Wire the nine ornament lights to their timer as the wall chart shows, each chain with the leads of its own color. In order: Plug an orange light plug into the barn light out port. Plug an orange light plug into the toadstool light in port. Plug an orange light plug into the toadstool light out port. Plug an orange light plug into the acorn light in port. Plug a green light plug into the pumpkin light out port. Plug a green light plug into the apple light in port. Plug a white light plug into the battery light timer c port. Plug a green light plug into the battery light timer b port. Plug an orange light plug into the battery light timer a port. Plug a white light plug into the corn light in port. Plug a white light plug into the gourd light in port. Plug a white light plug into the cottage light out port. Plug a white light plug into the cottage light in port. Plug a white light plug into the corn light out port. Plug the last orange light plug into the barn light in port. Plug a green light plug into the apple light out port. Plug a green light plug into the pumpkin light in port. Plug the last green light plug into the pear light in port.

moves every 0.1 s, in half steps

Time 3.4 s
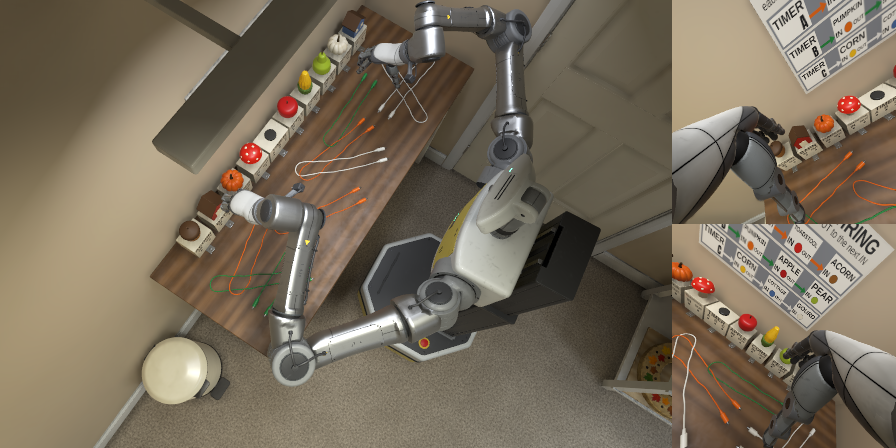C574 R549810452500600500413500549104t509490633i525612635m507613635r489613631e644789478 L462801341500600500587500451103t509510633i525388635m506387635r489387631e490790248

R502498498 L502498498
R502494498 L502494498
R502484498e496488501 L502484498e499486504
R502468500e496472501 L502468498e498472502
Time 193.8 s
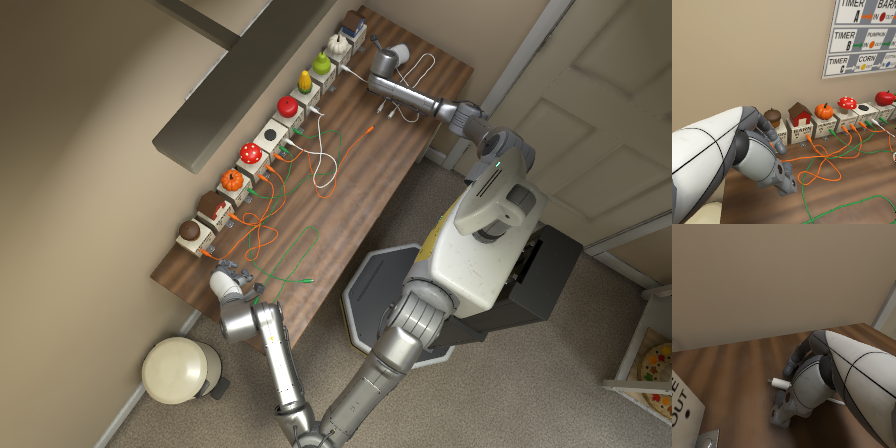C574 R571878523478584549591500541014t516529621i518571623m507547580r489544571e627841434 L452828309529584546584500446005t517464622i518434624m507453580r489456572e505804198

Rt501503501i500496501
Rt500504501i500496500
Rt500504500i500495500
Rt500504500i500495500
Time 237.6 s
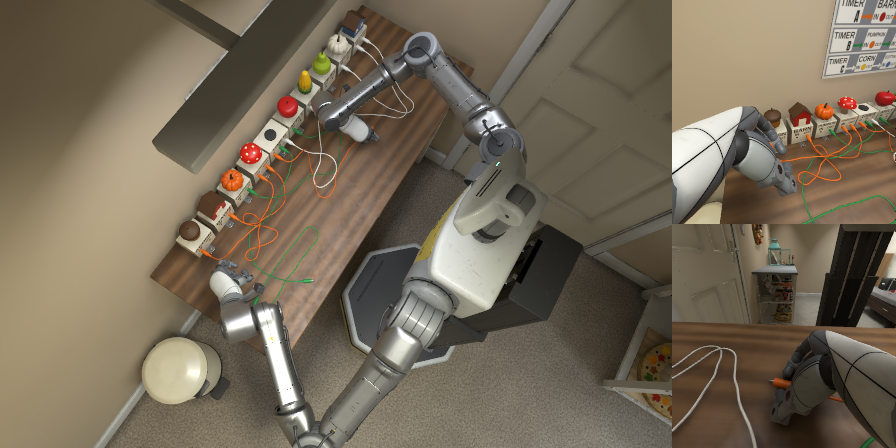C574 R551878444540584537568500427011t517531621i518570623m507547580r489544571e580788455 L452828309529584546584500446005t517464622i518434624m507453580r489456572e505804197

R502508500
hold
Rt500503500i500497500m500500499r500500499
Rt500506499i500494498m500500496r500500497
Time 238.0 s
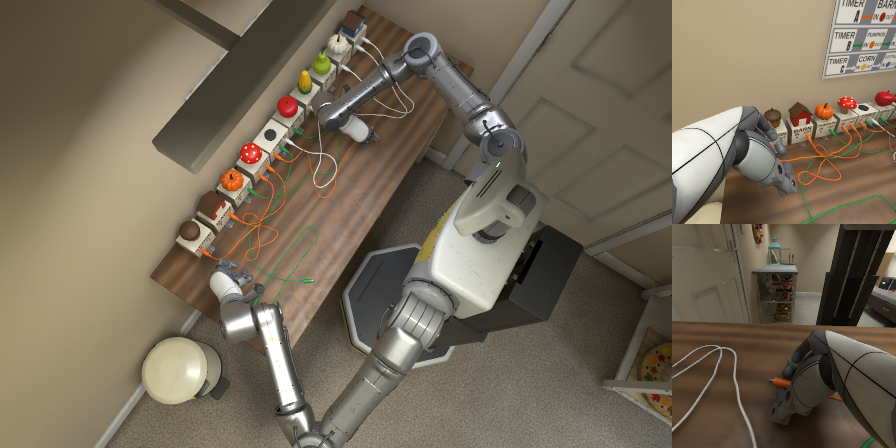C574 R551878444540584538568500427009t517532621i518569622m507547580r489544570e580788455 L452828309529584546584500446005t517464622i518434624m507453580r489456572e505804198

Rt500510498i501490497
Rt501517495i503485493m500500496r500500497
Rt501520493i503483491m500500497r500500497
Rt501518494m500500497r500500497
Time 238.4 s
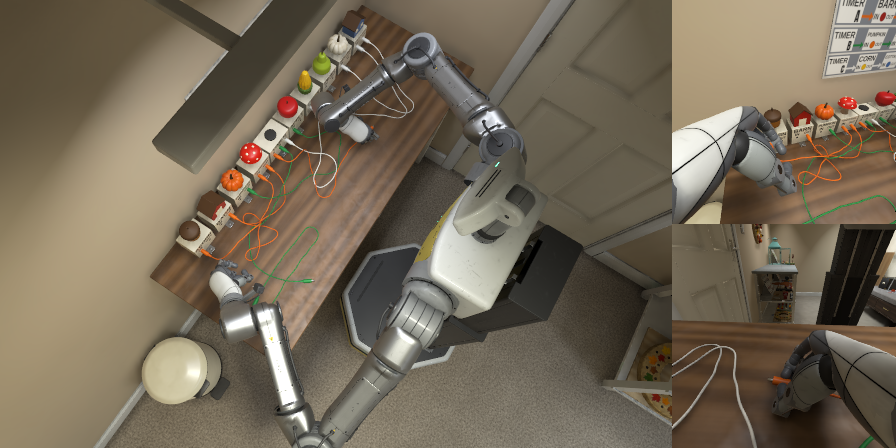C574 R551878444539584538568500427000t518539620i522561620m507547574r489544566e580788455 L452828309529584546584500446005t517464622i518434624m507453580r489456572e505804197

R504500499t501518493i502484492m500500497r500500497
Rt501519493i500483492m500500497r500501497
Rt502519493m500500497r500501497
Rt502519492i502483491m500500497
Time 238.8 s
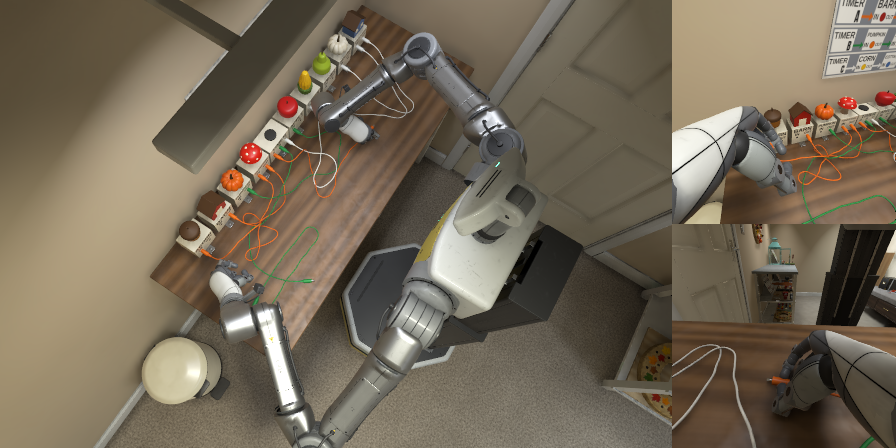C574 R551878444540584538568500427000t518540621i522561621m507547570r489545562e580788455 L452828309529584546584500446005t517464622i518434624m507453580r489456572e505804197

Rt502519491m500501498r500501498
Rt502519491m500501498
Rt502519492m500501499r499501499
Rt502519492r499501499
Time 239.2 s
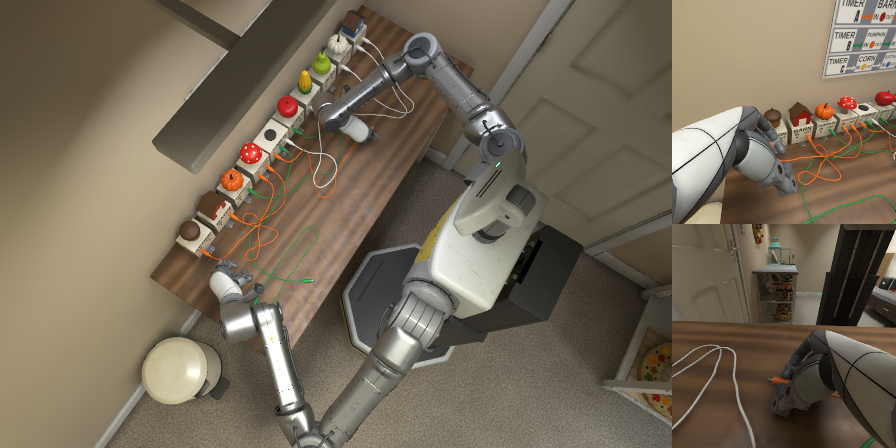C574 R551878444540584537568500427000t518540621i520561621m507548568r489546561e580788455 L452828309529584546584500446005t517464622i518434624m507453580r489456572e505804197

Rt502519492
Rt502519492
R502502500t502519492e508518498
Rt502519492e520540498
Rt502519492e528552496
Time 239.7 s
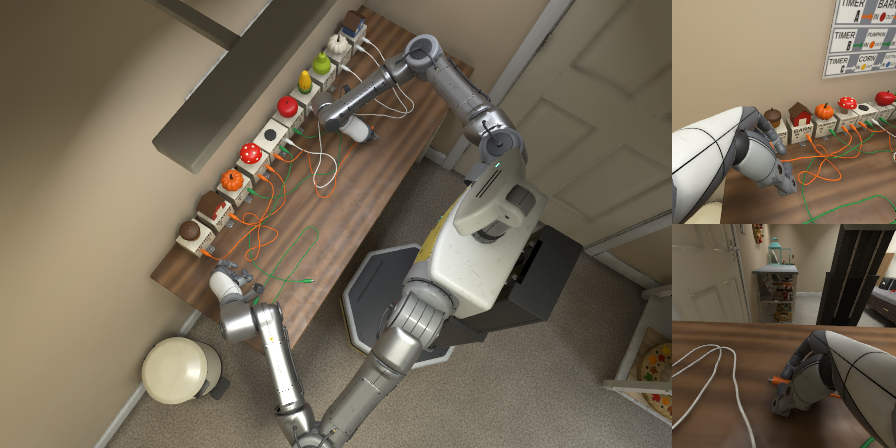C574 R551878443540584537568500427000t518540621i520561621m507548568r488546560e582792456 L452828309529584546584500446005t517464622i518434624m507453580r489456572e505804198

Rt502519492e525552492
R502496500t502519492
R502484500t502519491
R504476499500506500500t502519492e495476507
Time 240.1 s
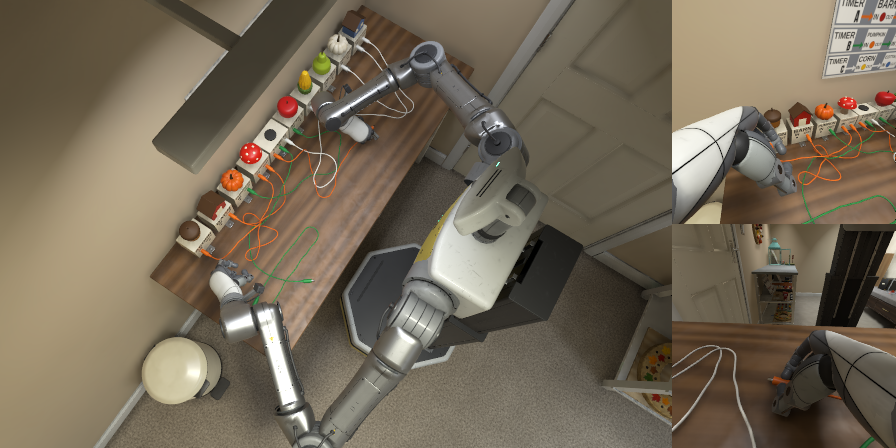C574 R551877444540584537568500427000t518540621i519561621m507548568r488546560e586797455 L452828309529584546584500446005t517464622i518434624m507453580r489456572e505804197

R505472497500514500500t501514494i502488494m500501499e500468510
R507472494500524500500t501511496i501491496
R504474491498532500500t501508497i501493497
R503476493498538500500t501509497
